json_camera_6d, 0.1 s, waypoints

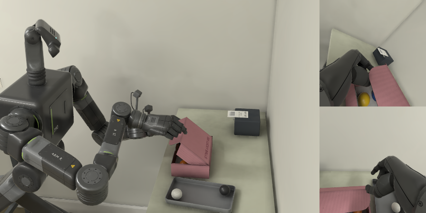R 70 95 1406, 68 50 53, 68 -19 -71, 20, tips 15 22 124, 15 71 126, 6 44 74, -10 40 66, -22 39 60. L 122 88 1621, 95 28 -12, -24 46 -86, 0, tips 16 -36 124, 17 -49 125, 7 -44 65, -10 -42 58, -22 -41 53. Base. Camera 1727, -5 -89 -46
{"right": {"position": [0.070, 0.095, 1.406], "rotation": [0.257, -0.844, 0.471, 0.683, -0.187, -0.706], "gripper": 0.020, "thumb": [0.015, 0.022, 0.124], "index": [0.015, 0.071, 0.126], "middle": [0.006, 0.044, 0.074], "ring": [-0.010, 0.040, 0.066], "little": [-0.022, 0.039, 0.060]}, "left": {"position": [0.122, 0.088, 1.621], "rotation": [0.181, -0.846, -0.501, -0.240, 0.456, -0.857], "gripper": 0.000, "thumb": [0.016, -0.036, 0.124], "index": [0.017, -0.049, 0.125], "middle": [0.007, -0.044, 0.065], "ring": [-0.010, -0.042, 0.058], "little": [-0.022, -0.041, 0.053]}, "base": [0.000, 0.000, 0.000]}

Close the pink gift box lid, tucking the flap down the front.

{"right": {"position": [0.081, 0.074, 1.447], "rotation": [0.197, -0.727, 0.658, 0.743, -0.327, -0.584], "gripper": 0.020, "thumb": [0.015, 0.023, 0.124], "index": [0.015, 0.070, 0.126], "middle": [0.006, 0.044, 0.074], "ring": [-0.010, 0.041, 0.066], "little": [-0.021, 0.039, 0.060]}, "left": {"position": [0.122, 0.088, 1.621], "rotation": [0.186, -0.844, -0.503, -0.242, 0.456, -0.856], "gripper": 0.000, "thumb": [0.016, -0.044, 0.122], "index": [0.018, -0.046, 0.124], "middle": [0.007, -0.044, 0.065], "ring": [-0.010, -0.043, 0.058], "little": [-0.021, -0.041, 0.052]}, "base": [0.000, 0.000, 0.000]}
